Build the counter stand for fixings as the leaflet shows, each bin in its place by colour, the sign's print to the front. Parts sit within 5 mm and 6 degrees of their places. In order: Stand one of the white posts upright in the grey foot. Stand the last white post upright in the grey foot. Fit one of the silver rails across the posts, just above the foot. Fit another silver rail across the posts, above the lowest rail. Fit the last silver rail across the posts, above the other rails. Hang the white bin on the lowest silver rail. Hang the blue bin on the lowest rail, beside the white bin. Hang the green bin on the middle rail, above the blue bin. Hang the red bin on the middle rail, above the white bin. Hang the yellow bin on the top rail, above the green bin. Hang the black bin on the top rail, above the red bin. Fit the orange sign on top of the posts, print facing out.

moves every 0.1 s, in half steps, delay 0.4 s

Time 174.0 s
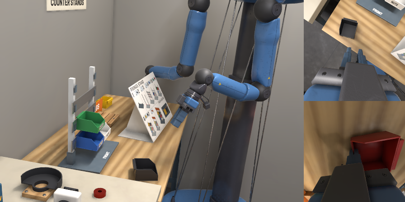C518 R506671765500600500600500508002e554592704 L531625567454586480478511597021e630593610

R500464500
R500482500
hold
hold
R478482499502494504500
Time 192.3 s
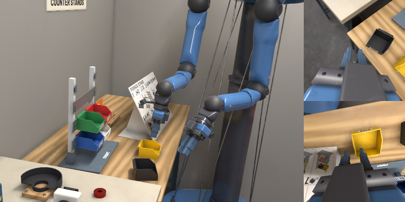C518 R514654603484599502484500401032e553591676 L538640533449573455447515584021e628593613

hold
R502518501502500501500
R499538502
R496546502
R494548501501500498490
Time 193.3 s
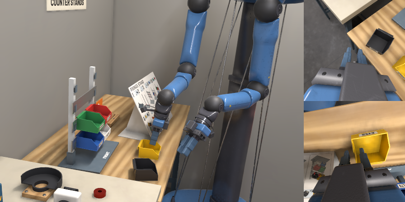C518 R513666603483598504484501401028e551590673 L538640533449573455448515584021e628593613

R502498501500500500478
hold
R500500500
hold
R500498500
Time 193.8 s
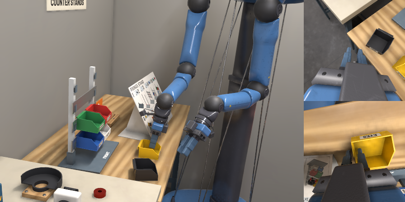C518 R512668603483598504484501401015e551590673 L538640533449573455448515584021e628593613

R500484500
R500464500
R500450500
R500444500
R500450500
R500464500
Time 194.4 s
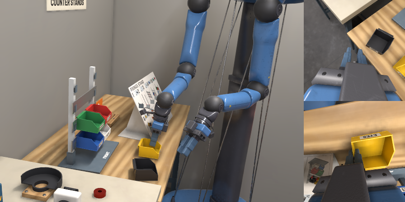C518 R512665603483598504484501401007e552590674 L538640533449573455448515584021e628593613

R500482500
R500494500
hold
hold
R485480487
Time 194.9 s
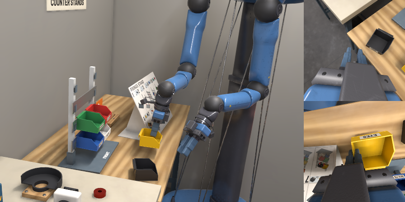C518 R512654603483598504484501401007e552590675 L538640533449573455448515584021e628593613

R467456471499500502500
R449436458
R436424449
R431416442
R432414444
R432412444
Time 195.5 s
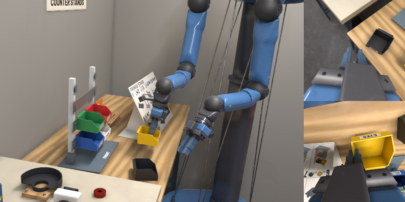C518 R508647599483598503484501401007e548588669 L538640533449573455448515584021e628593613

R431412445
R431412445499500502500
R429414444
R427418447
R420426460
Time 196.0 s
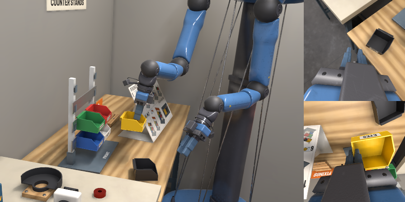C518 R490626585483598504484501401007e538579653 L538640533449573455448515584021e628593613

R415456488500500503500
R413486518
R429508533
R452516532
R477512518
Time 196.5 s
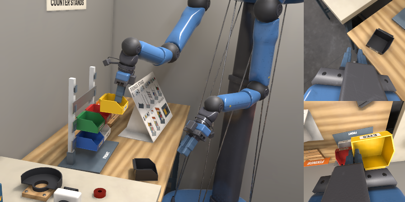C518 R467602570482598504484501401007e519555634 L538640533449573455447515584021e628593613

hold
R503498500
hold
R499500502
R489500505498500499500
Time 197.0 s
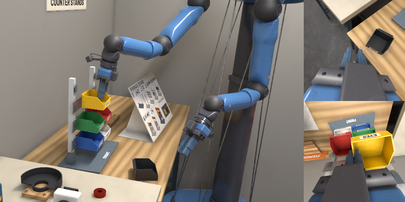C518 R453604577482598504484501401007e514553637 L538640533449573455448515584021e628593613

R480500508
R477502508
R479504505
R489510502
R498516499
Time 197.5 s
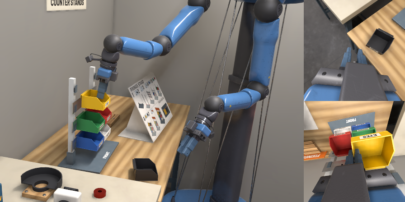C518 R452604577482598503484500401007e512553637 L538640533449573455448515584021e628593613

R503518500
R502516501
R502510501
hold
hold
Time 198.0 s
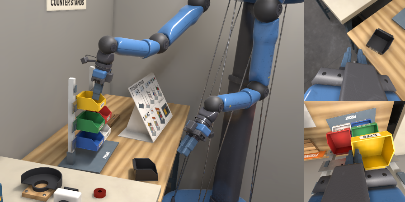C518 R448607578482598503484500401007e511551637 L538640533449573455448515584021e628593613

hold
R500500500498500499514 L483506513501506498511
R500496500 L464514526506512495500
R503476500 L443522538510520493500
R506452499 L428528549513526492500
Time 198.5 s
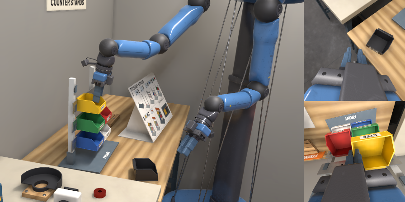C518 R448609578481598503484500401007e511551637 L538640533449573455448515584021e628593613

R509444504500502500500 L420532556514528491500
R509450514500504500500 L421532559515528489500
R511480540496510502500 L425530557515528489500
R512512568495518504500 L430526553514526491500
R513530591492524504500 L445520542510520493500
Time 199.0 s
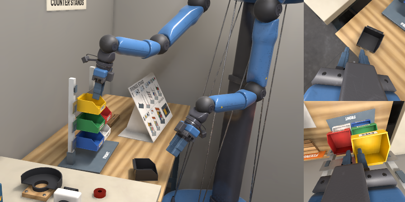C518 R449604578482598502484499401021e511552637 L526645541447578467461511591031e622593607

R513536605488528506500 L464512529508514496500
R511536611487528508500 L482504514504508498500
R506534611487530508500 L496500505
R501532607487532508500
R496532608484532508500
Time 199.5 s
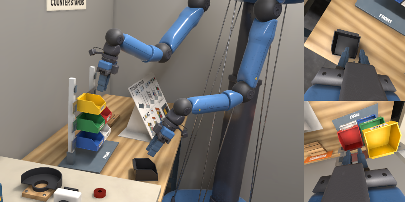C518 R452602594479598500469493405021e519571653 L506654556450586491486501599032e605591598

R486528608483532510500
R477526610483534510500
R475524610483534510500
R471524608483534510500
R470526607485534511500
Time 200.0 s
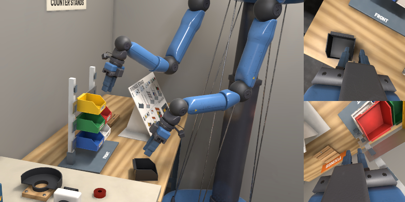C518 R453611625470595493444476421021e531586675 L505654557450587493488501599032e604591597

R467528607486534509500
R468528603487532508500
R467528597490530507500
R474522577493524507500
R481516553496516505500
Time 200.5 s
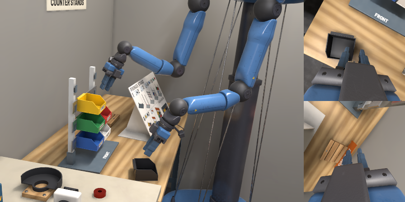C518 R445618655458590489425459448021e541591689 L504654557450587493488501599032e604591597

R491508526499508502500
hold
hold
hold
hold
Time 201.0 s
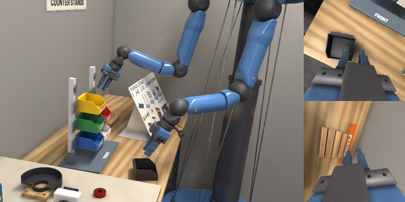C518 R438624676451587492418451469021e543591693 L504654557451587493488501599032e604591597

L493516500
L485534497
R500500500 L484544495502500501500
L485546497502500501490
L488540499
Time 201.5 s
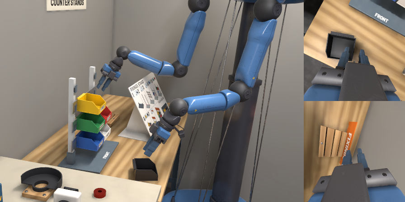C518 R438624676451587492418451470021e543591693 L504655557451587493488501599032e603591597

L493532500
L496518499
hold
hold
L502498501500500500478
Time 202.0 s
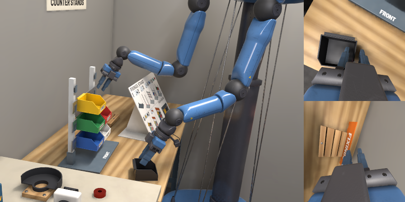C518 R438624676451587492418451470021e543591693 L500666556450587494488500599032e598589594

hold
L500500500
hold
L500498500
L500482500
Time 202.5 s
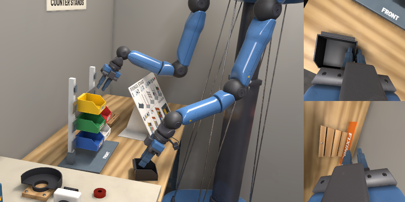C518 R438624676451587492418451470021e543591693 L500668556450586494488500599007e596589594

L500464500
L500450500
L502444501
L500450500
L500464500
L500480500
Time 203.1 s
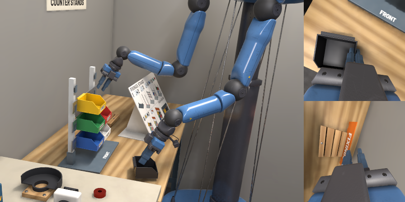C518 R438624676451587492418451470021e543591693 L500663556450587494488500599006e598590595

hold
hold
L491484516497502498500
L481464533495506496500
L471444551494508495500
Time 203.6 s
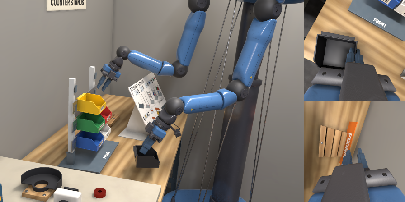C518 R438624676451587492418451470021e543591693 L500653557450586494488500599006e600590596

L466432564494510495500
L463426572495512494500
L463424575495512494500
L466424574498512496500
L471426575501512498500
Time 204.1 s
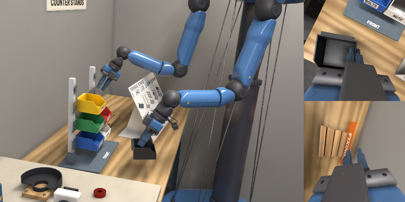C518 R438624676451587492418451470021e543591693 L495644565452588493492504600006e598590598

L475428578508512503500
L478430578513512507500
L468426571511510508500
L453424565505510506500
L435430556502510504500
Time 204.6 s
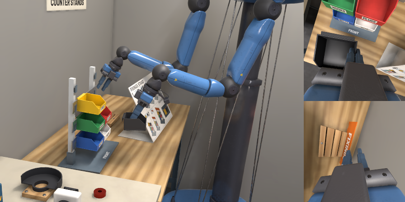C518 R438624676451587492418451470021e543591693 L486623586455589496504506600006e589588601

L423442545500510503500
L414470524500508503500
L411496500
L428510487
L452514485
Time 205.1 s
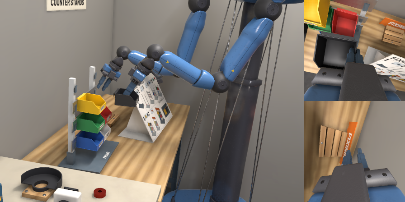C518 R438624676451587492418451470021e543591693 L473603604450586507513500599006e574581604

L478510489
L496504495499500502500
hold
hold
L501500498
